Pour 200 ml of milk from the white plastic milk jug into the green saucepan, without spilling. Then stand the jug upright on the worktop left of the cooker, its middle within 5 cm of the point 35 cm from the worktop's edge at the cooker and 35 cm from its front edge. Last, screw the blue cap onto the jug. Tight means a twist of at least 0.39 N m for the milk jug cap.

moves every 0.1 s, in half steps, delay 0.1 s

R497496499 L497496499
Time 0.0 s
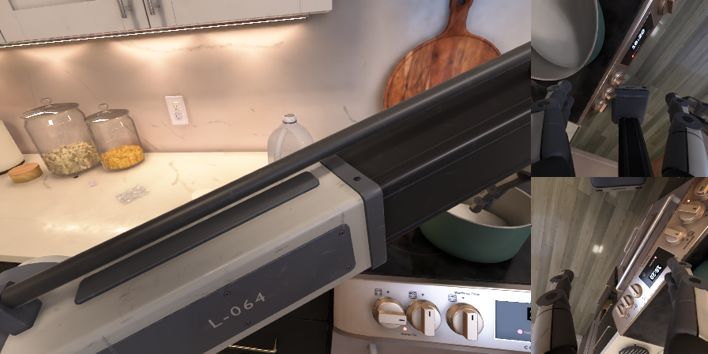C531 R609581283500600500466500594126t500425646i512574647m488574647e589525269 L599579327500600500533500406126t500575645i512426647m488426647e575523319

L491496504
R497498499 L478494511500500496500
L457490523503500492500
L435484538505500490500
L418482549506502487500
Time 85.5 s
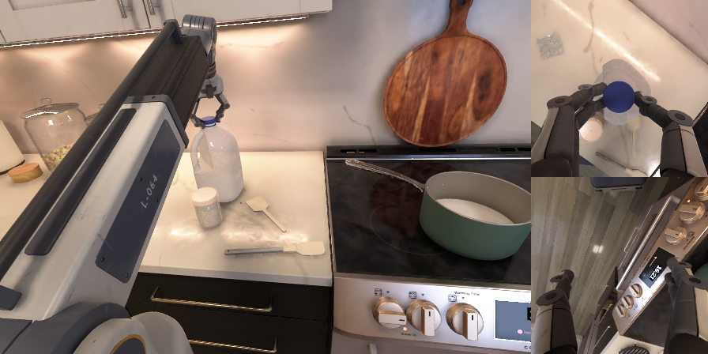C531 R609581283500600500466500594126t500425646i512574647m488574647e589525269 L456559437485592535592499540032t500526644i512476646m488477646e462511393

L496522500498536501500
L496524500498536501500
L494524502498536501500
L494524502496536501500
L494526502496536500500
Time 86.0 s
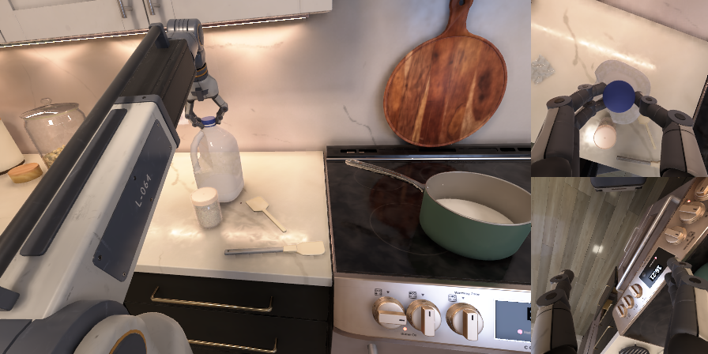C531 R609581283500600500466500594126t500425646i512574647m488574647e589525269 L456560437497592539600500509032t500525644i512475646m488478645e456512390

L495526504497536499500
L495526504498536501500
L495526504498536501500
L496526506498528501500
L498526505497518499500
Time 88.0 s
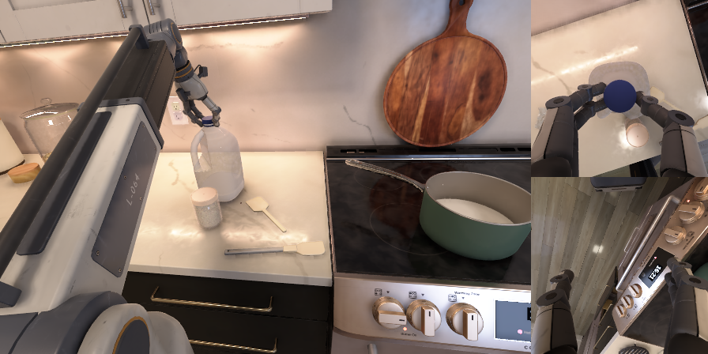C531 R609581283500600500466500594126t500425646i512574647m488574647e589525269 L455560438518593533586501450036t500529645i512474646m488478644e445512394

L503488497497472497500t500507500i500491500m500490502
L504488499497466499500i500492501m500488503
L502492499497462499500t500504500m500491502
L501494497498462501500m500496501
L501496497500464500500
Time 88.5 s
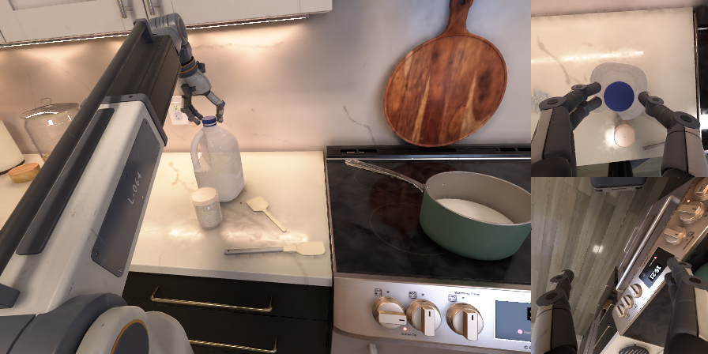C531 R609581283500600500466500594126t500425646i512574647m488574647e589525269 L456558439511593535597498474053t500536645i512466646m488466646e449510393

L501496497500464500500
L501498497500462500500
L503498497501462502500
L503498497499462503500
L501496497498464501500
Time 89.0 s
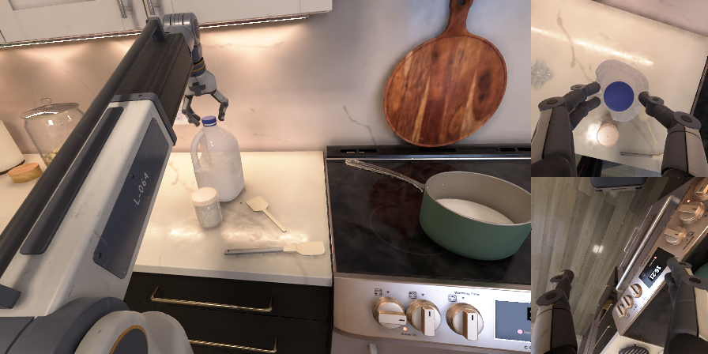C531 R608581283500600500466500594126t500425646i512574647m488574647e589525269 L456558439498593536600498509054t500536645i512465647m488465646e455510393

L501496497500464500500
L501498497500462500500
L501498497500462500500
L502498499500464500500
L500498500499464503500
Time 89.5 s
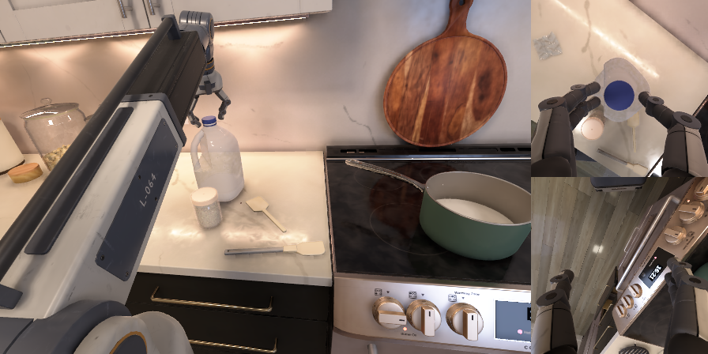C531 R609581283500600500466500594126t500425646i512574647m488574647e589525269 L456558438486594532590499543054t500536645i512465647m488465646e462509395

L499498498499464503500
L501496497500468500500
L501496497500476500500
L499498498500486500500
hold
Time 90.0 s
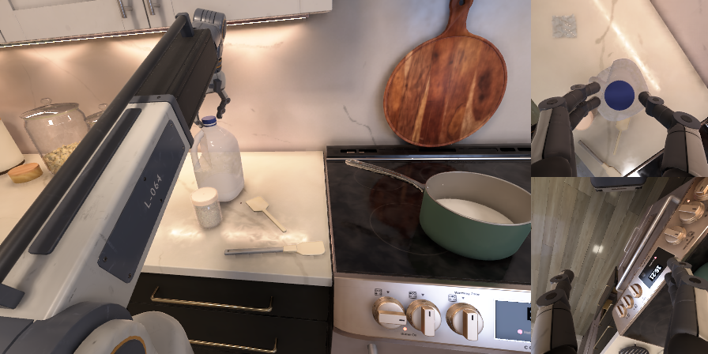C531 R609581283500600500466500594126t500425646i512574647m488574647e589525269 L457558439476593526573500568054t500536645i512465647m488465646e467509399

hold
hold
L497498497501500502500t500495500i500505500m500505500
L497500497503500503500
Li500505500
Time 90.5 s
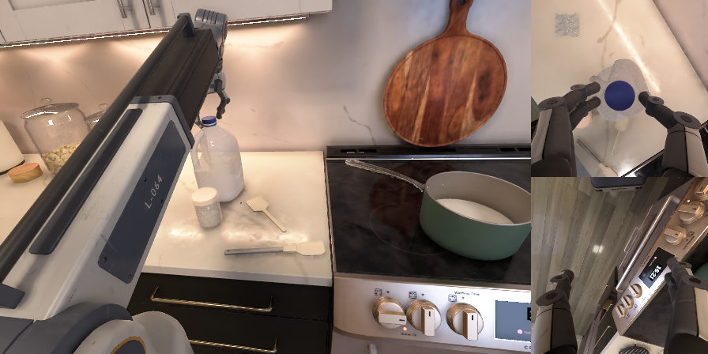C531 R609581283500600500466500594126t500425646i512574647m488574647e589525269 L456558439475593526572500570053t500535645i512466647m488466646e468509399

Lt500495500i500505500m500505500
Lt500496500i500505500m500505500
Lt500496500i500505500
Lt500501500i500505500m500504500
Li500505500m500504500
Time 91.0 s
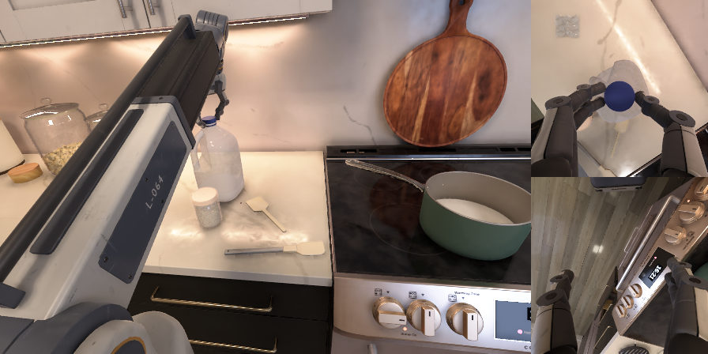C531 R609581283500600500466500594126t500425646i512574647m488574647e589525269 L456559439474593527572500570039t500529645i512473647m488473646e468510399

Li500500499m500504500
Lt500494499i500504499m500503499
Lt500481495i500513496m500511497
Lt500470489i500522493m500521493
Li500522492m500521493
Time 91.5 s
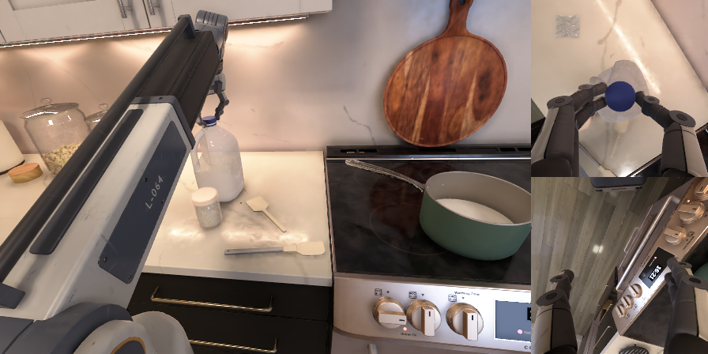C531 R609581283500600500466500594126t500425646i512574647m488574647e589525269 L456559439474593527572500570036t500529645i512476646m488476646e468510398

Lt500472488i500524491m500523492
Lt500471488i500524491
Li500525491
Lt500470487m500524491
Li500526490
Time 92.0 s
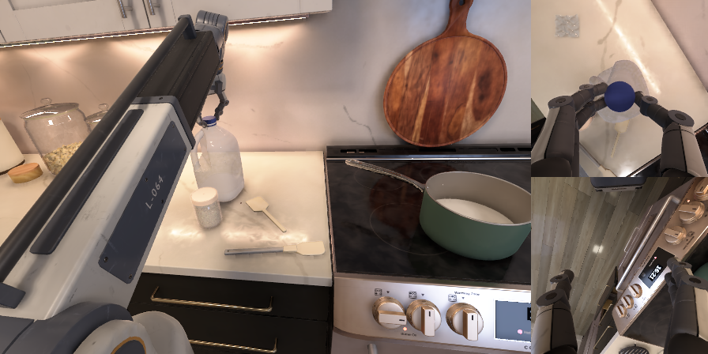C531 R609581283500600500466500594126t500425646i512574647m488574647e589525269 L456559439474593527572500570033t500527645i512477646m488477646e468510399

L499498496500506500500t500469487m500525491
L499504496500520500500t500469486
L496510495500530500500
L496512495500534500500
L497512497500534500500
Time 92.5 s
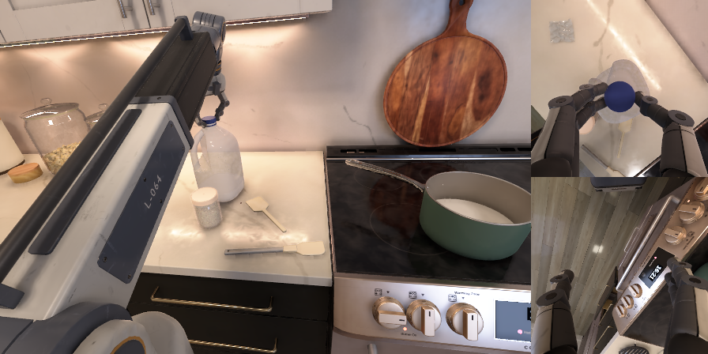C531 R609581283500600500466500594126t500425646i512574647m488574647e589525269 L456559438477593530580500560033t500527645i512477646m488477646e466510397

L497514497500536500500
L497514497498536501500
L497514497497536499500
L496514500497536499500
L495514498498536501500
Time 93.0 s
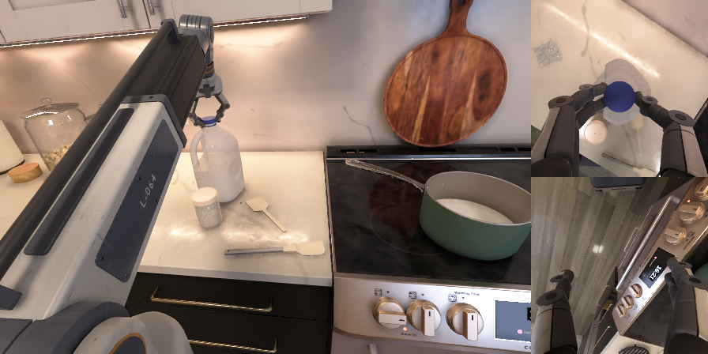C531 R609581283500600500466500594126t500425646i512574647m488574647e589525269 L456559438488593536595500531033t500526644i512476646m488477646e461511393

L497516497498534501500
L496516500497534499500
L496516500497536499500
L496514500498536501500
L496516500498536501500
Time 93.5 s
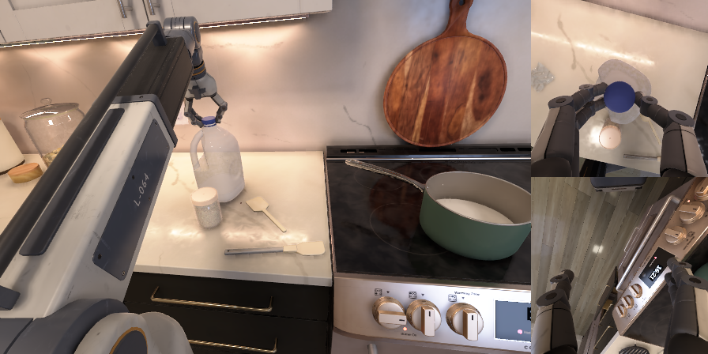C531 R609581283500600500466500594126t500425646i512574647m488574647e589525269 L456559438500593538600500499033t500526644i512476646m488477646e454511392

L496516500497536499500
L496516500497536499500
L496516500498536501500
L497516499498534501500
L497516499498534501500
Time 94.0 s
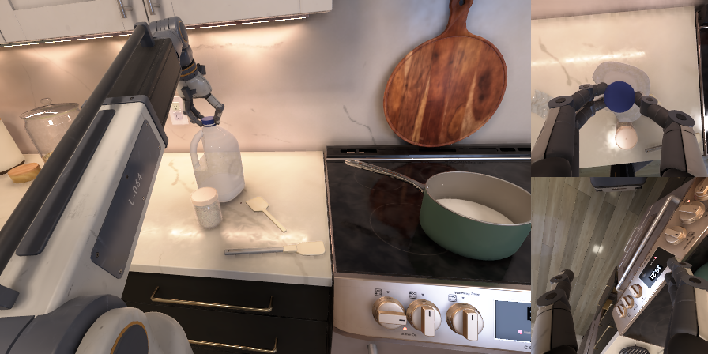C531 R609581283500600500466500594126t500425646i512574647m488574647e589525269 L456559438512592536594501467033t500526644i512476646m488477646e448511393

L497516499498530501500
L497516499
hold
hold
L500496500t500482494i500515496m500514496
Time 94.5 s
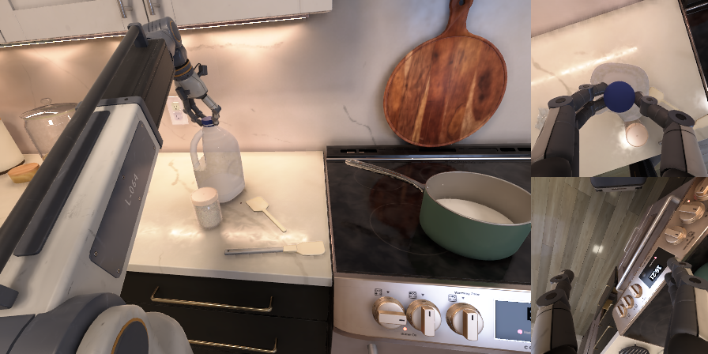C531 R609581283500600500466500594126t500425646i512574647m488574647e589525269 L455559438519592533586501450033t500526644i512476646m488477646e445511394

L499494498t500498500i500502500m500502500
Lt500501500i500499500m500499500
L499498496t500502500i500498500m500498500
L499498498497492499500t500503500i500497500m500497500
L499496498497480499500t500507500i500491500m500491500
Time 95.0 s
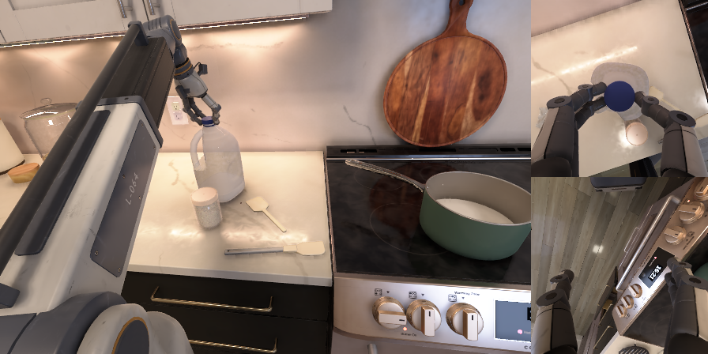C531 R608581283500600500466500594126t500425646i512574647m488574647e589525269 L455559438518593533586501449038t500529645i512474647m488474647e445510395

L499494498500470500500t500509501i500491500m500491500
L499492498500464500500t500506501m500493500
L499494498498462501500t500502501i500497500
L502496499500464500500
L502496499500464500500t500499500
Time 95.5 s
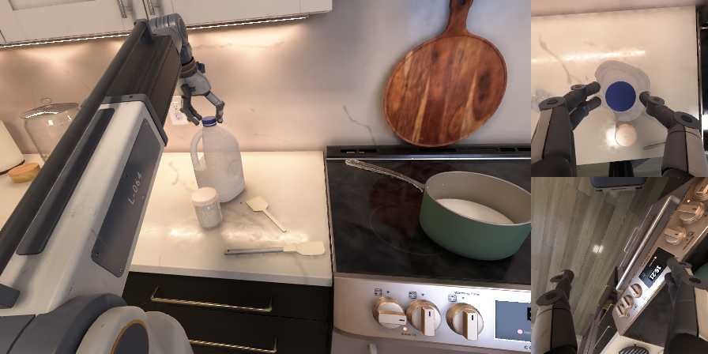C531 R608581283500600500466500594126t500425646i512574647m488574647e589525269 L455558439509593535597500475055t500537646i512465647m488466647e449510394

L501496497501462502500
L501496497501462502500
L503498497500462500500
L501498497500462500500
L501498497501464502500
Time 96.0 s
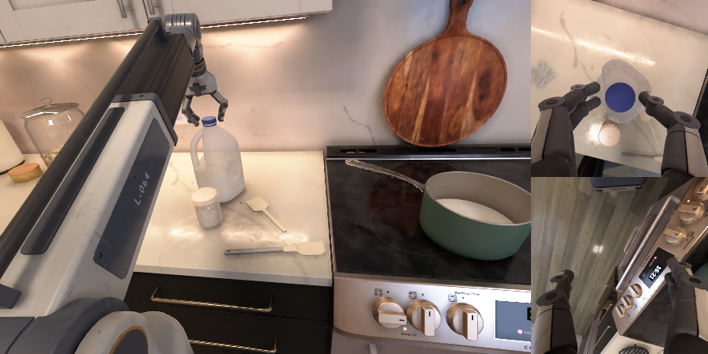C531 R609581283500600500466500594126t500425646i512574647m488574647e589525269 L456558439496593536600500510054t500536646i512465647m488465647e456510393

L501496497501464502500
L501496497500462500500
L501498497500462500500
L501498497500464500500
L502498499500464500500
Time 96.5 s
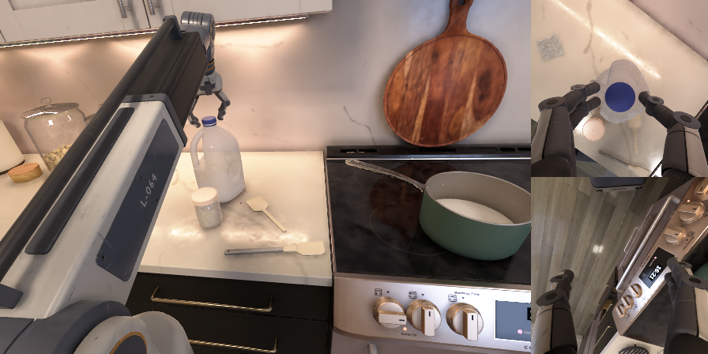C531 R609581283500600500466500594126t500425646i512574647m488574647e589525269 L456558439484593532590501543054t500536646i512465647m488465647e463510395

L502498499501464502500
L499496498501468502500
L499496498500474500500
L499496498500486500500
hold
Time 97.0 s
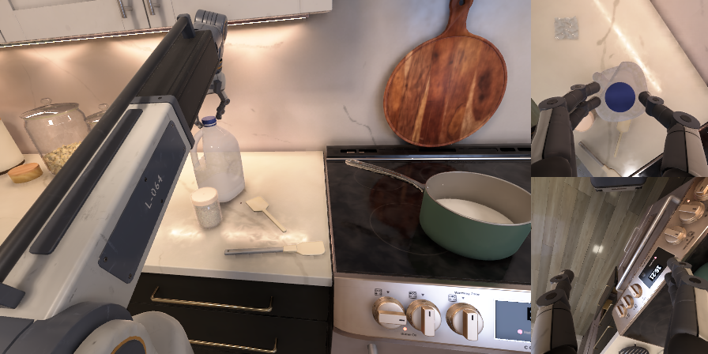C531 R609581283500600500466500594126t500425646i512574647m488574647e589525269 L456558439474593526573501569054t500536646i512465647m488465647e468509399

hold
L500498494502500499500t500496500i500504500m500504500
L500500494t500495500i500505500m500505500
L500500494502500499500t500495500i500505500m500505500
Lt500495500i500505500m500505500
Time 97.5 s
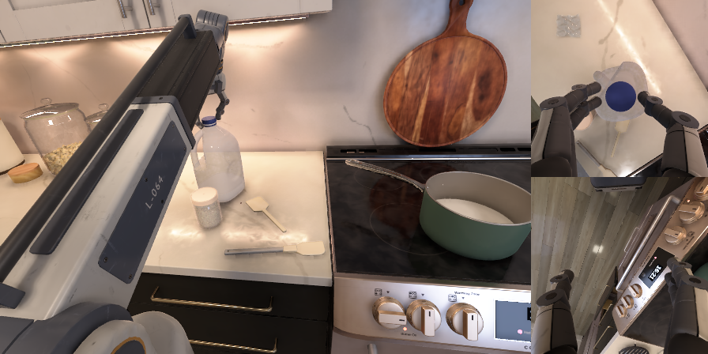C531 R609581283500600500466500594126t500425646i512574647m488574647e589525269 L456559438474593526571501570049t500534646i512468647m488468647e468510399

Lt500495500i500505500m500505500
L499496498t500500499i500505500m500505500
Lt500501500i500505500m500505500
Li500505500m500505500
Lt500499500i500501500m500501500
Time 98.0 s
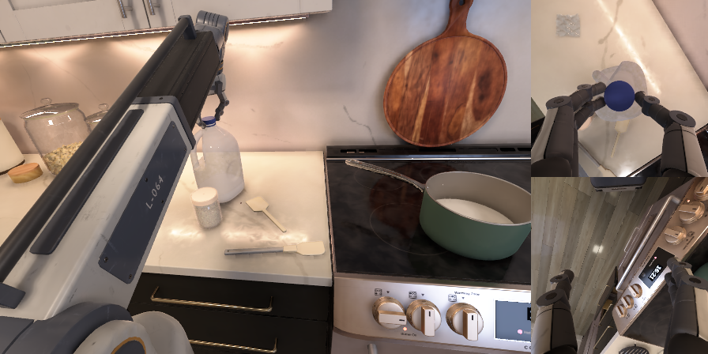C531 R609581283500600500466500594126t500425646i512574647m488574647e589525269 L456559438474593526571500570040t500530645i512474647m488474647e468510398

Lt500486496i500509497m500509497
Lt500474491i500518494m500517494
Lt500467486i500525490m500524490
hold
Lt500469487i500526490m500525491
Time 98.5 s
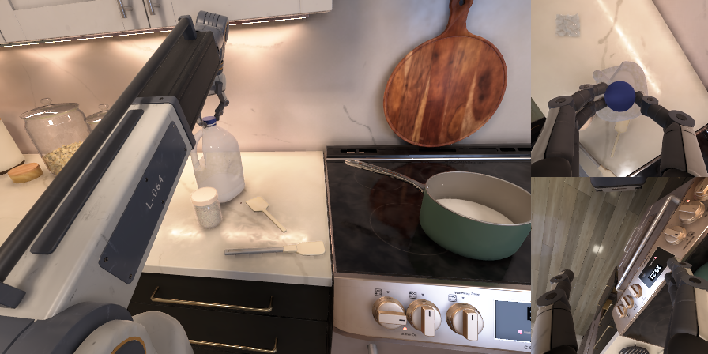C531 R609581283500600500466500594126t500425646i512574647m488574647e589525269 L456559438474593526571500570034t500527645i512476646m488477646e468510398

hold
hold
hold
hold
L499494496
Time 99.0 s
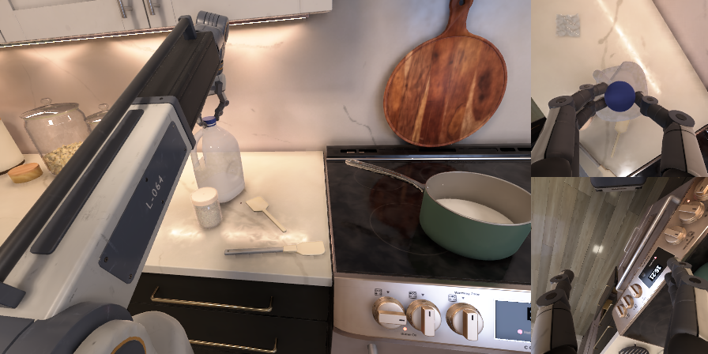C531 R609581283500600500466500594126t500425646i512574647m488574647e589525269 L456559438474593526571500570033t500527645i512477646m488477646e468510398

hold
hold
L499498496500508500500
L498502494500522500500
L498508494500532500500
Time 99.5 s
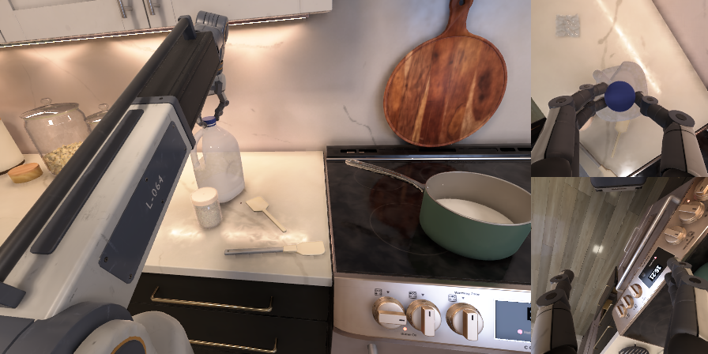C531 R609581283500600500466500594126t500425646i512574647m488574647e589525269 L456559438474593527573500568033t500527645i512477646m488477646e468510398

L497512497500534500500
L497514497500536500500
L497514497500536500500
L497516499500536500500
L496516500498536501500
